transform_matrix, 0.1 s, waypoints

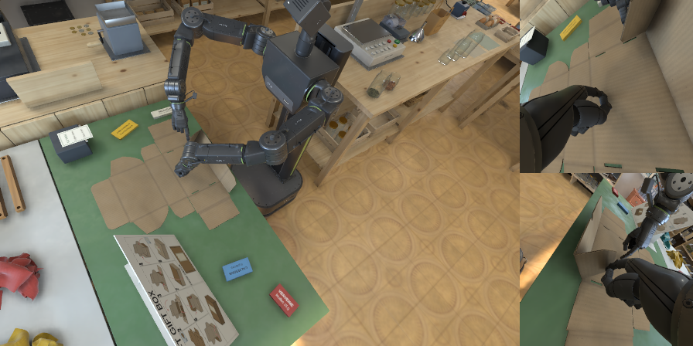R 512 -154 56, -2 -7 -100, 38 92 -8, 0, tips 28 66 79, 25 92 102, 4 34 53, -8 32 49, -18 31 46. L 596 51 29, -15 31 -94, -41 85 34, 0, tips 28 -65 80, 24 -92 102, 4 -34 54, -8 -31 49, -19 -32 46. Base. Camera 842 604 1036, -43 -34 -84, -79 59 16
right matrix: -0.927 0.375 -0.022 0.512 0.376 0.924 -0.073 -0.154 -0.007 -0.076 -0.997 0.056; gripper: 0.000; thumb: 0.028 0.066 0.079; index: 0.025 0.092 0.102; middle: 0.004 0.034 0.053; ring: -0.008 0.032 0.049; little: -0.018 0.031 0.046
left matrix: -0.902 -0.406 -0.148 0.596 -0.432 0.848 0.307 0.051 0.001 0.341 -0.940 0.029; gripper: 0.000; thumb: 0.028 -0.065 0.080; index: 0.024 -0.092 0.102; middle: 0.004 -0.034 0.054; ring: -0.008 -0.031 0.049; little: -0.019 -0.032 0.046
base: 0.000 0.000 0.000

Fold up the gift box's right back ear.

right matrix: -0.822 0.570 0.021 0.518 0.570 0.822 0.014 -0.196 -0.010 0.024 -1.000 0.056; index: 0.025 0.091 0.102
left matrix: -0.899 -0.405 -0.167 0.594 -0.438 0.829 0.349 0.053 -0.003 0.387 -0.922 0.016; index: 0.025 -0.093 0.101; middle: 0.005 -0.033 0.054; little: -0.018 -0.031 0.047
